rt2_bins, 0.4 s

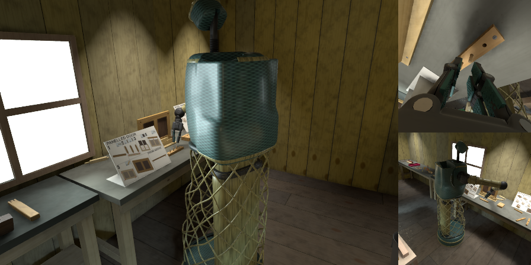R 670 -73 95, -24 36 -90, -67 -73 -11, 22. Base. Camera -1017 830 738, 79 -53 -29, -57 -82 -4

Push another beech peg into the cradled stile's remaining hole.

0 121 133 127 135 163 114 205 128 128 128
